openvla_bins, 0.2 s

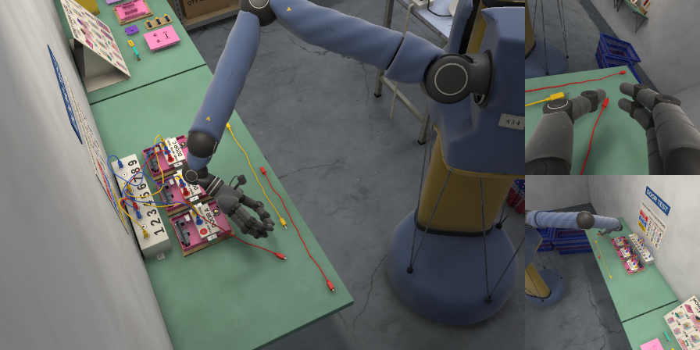R 10 150 1498, 79 60 7, -24 42 -88, 20, tips 0 -22 176, 15 21 178, -15 21 178. Base. Camera 1375, -8 -62 -78

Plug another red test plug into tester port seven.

143 154 137 129 143 122 34 128 128 128 128 128 128 128 128 128 128 128 128
